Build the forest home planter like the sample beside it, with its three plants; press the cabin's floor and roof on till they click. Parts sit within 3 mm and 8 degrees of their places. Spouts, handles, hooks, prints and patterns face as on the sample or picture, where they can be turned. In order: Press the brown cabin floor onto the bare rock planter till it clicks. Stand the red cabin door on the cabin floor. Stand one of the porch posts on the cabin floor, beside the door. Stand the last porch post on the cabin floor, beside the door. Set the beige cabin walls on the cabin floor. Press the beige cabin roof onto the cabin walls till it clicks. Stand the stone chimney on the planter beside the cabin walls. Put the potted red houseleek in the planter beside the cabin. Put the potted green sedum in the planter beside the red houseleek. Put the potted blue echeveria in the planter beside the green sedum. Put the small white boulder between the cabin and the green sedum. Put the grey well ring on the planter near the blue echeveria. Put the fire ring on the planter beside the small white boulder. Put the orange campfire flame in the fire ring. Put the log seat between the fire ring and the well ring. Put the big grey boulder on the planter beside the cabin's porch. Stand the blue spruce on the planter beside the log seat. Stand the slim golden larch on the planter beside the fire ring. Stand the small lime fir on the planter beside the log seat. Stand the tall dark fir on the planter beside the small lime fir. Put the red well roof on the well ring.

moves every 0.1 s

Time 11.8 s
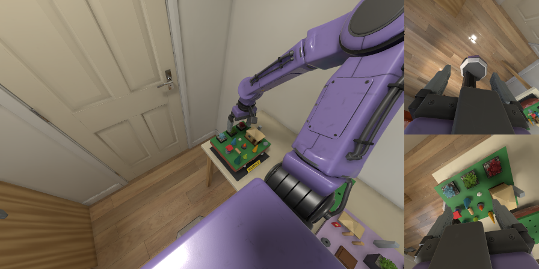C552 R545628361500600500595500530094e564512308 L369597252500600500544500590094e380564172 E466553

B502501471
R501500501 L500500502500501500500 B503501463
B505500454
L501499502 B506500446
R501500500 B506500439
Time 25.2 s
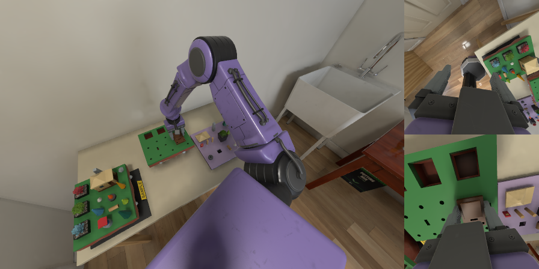C552 R464656368499600500588501548055e505536334 L368596226500600500526500596094e394564150 E455553

R501500500
R501499500
hold
hold
hold
R500499500500500499512
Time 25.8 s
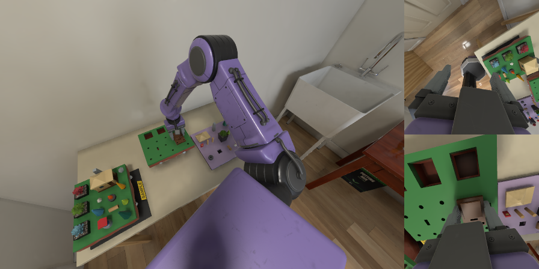C552 R465656367499600500588501548055e506536333 L368596226500600500526500596094e394564150 E455553

hold
hold
hold
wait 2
R501494500
R502489500
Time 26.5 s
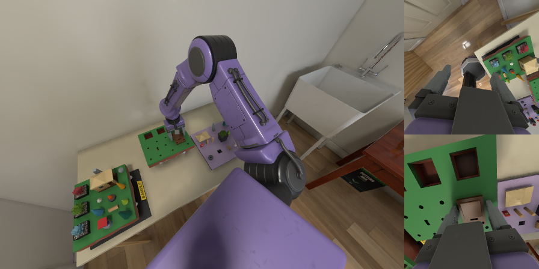C552 R465655367500600500588500548067e505535333 L368596226500600500526500596094e394564150 E455553

R508483499
R517483497
R533482495
R548485492
R559491490
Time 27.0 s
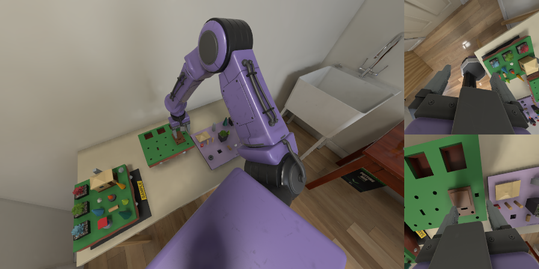C552 R474648366500600500588500548067e513527331 L368597226500600500526500596094e395564150 E455553

R563501489500500500486
R559516490
R550528492500500499479
R534535495
R519534497
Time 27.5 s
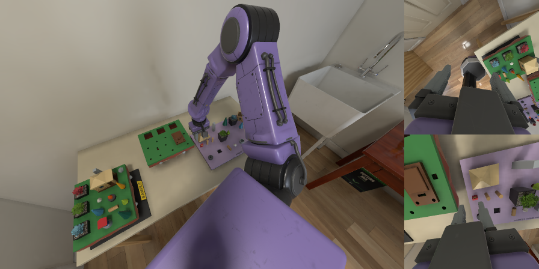C552 R497655362500600500588500548032e522525333 L368596226500600500526500596094e394564150 E455553

R508526499
R502517499
hold
R500503499
hold
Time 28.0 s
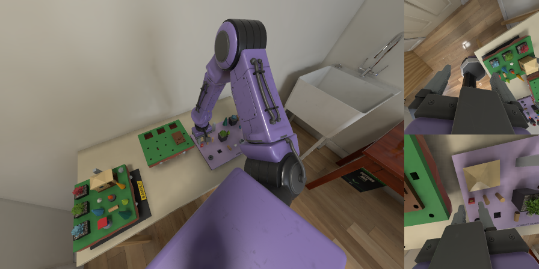C552 R500662361500600500588500548032e520530336 L368596226500600500526500596094e394564150 E455553

hold
hold
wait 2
R500505500
R500511500
R500520500
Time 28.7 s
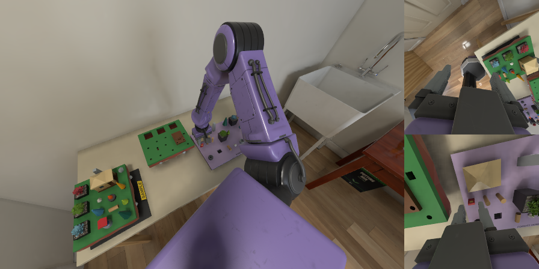C552 R500665361501600500588500548032e519531337 L368596226500600500526500596094e394564150 E455553

R500525501
R500524501
R500518500500501501500
R500509500
hold
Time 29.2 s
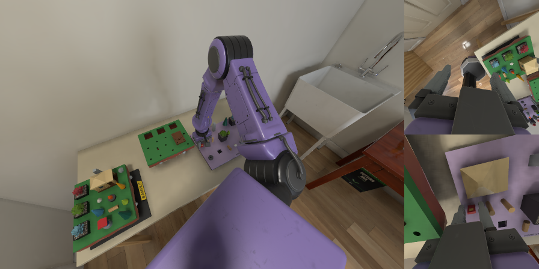C552 R500673361500600500588500547032e517538340 L368596226500600500526500596094e394564150 E455553

hold
R500500500
R500500500500500500468
hold
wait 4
R500496500
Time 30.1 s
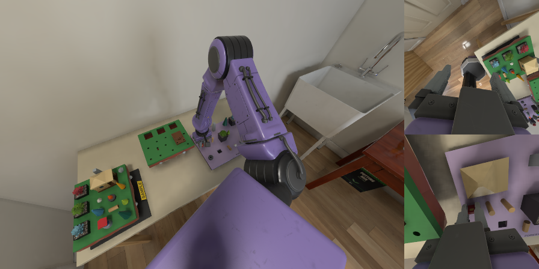C552 R500673361500600500588500547017e517538341 L368596226500600500526500596094e394564150 E455553

R500490500
R500480500
R500472500e513478490
R500464500e517473487
R499459499
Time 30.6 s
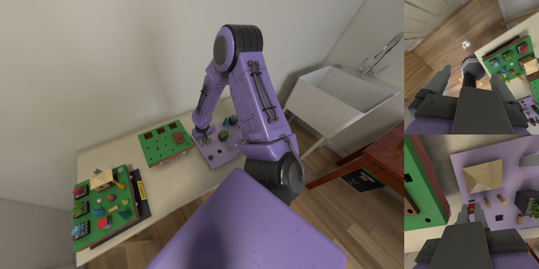C552 R500664361499600500588500547017e521531337 L368596226500600500526500596094e394564150 E455553

R490458500
R478460499
R462464499500499499500
R451468499
R445475499500499500500
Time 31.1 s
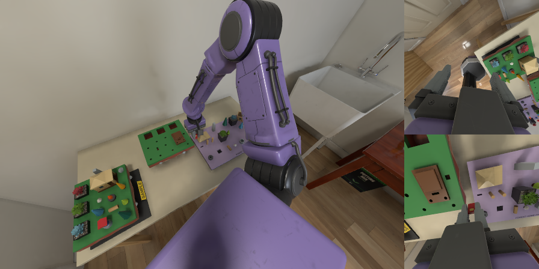C552 R489647361500600500588499548017e521521329 L368596226500600500526500596094e394564150 E455553

R446481499
R455490499499499501500
R465496499
R477502499
R485504499
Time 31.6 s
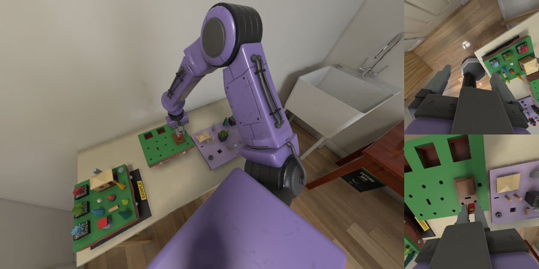C552 R470642360500600500587500549017e512523327 L368596226500600500526500596094e394564150 E455553

R493503500
hold
hold
hold
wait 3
R500504500
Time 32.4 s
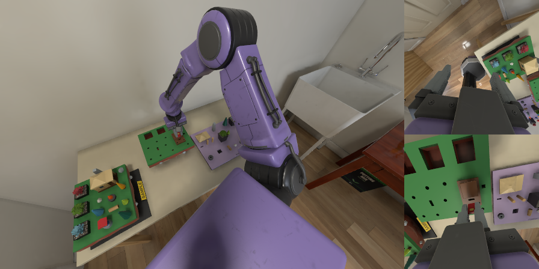C552 R468643360500600500587500549017e511524327 L368597226500600500526500596094e394564150 E455553

R500509500
R499515500
R499517501
R499517501
R500514500
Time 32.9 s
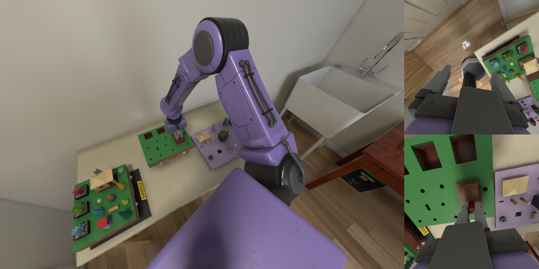C552 R468649361500600499587500549017e509527329 L368597226500600500526500596094e394564150 E455553

R501511500
R500508500
R500505500
hold
R500504500
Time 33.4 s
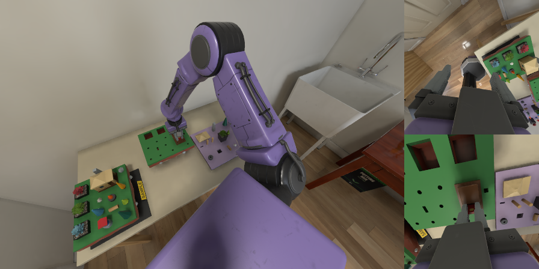C552 R468651361500600500587500549017e507529330 L368597226500600500526500596094e394564150 E455553

hold
hold
R500502500
R500500500500500500512
hold
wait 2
